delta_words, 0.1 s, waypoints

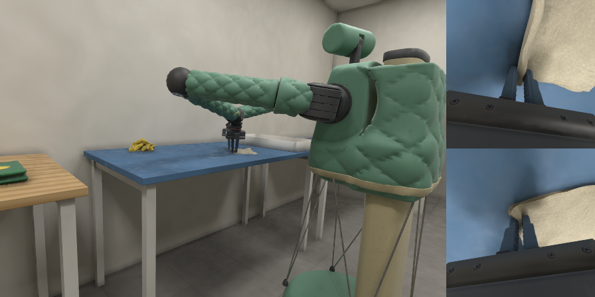R 58 220 1605, 2 99 -12, 99 0 15, 9. L 76 219 1487, -2 99 12, 99 0 15, 13. Base. Camera 1040, 1 14 99, 100 -4 0

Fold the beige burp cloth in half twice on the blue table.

R up 4 tipaway 0 close 3 L up 3 tipaway 0 close 6 B500499500
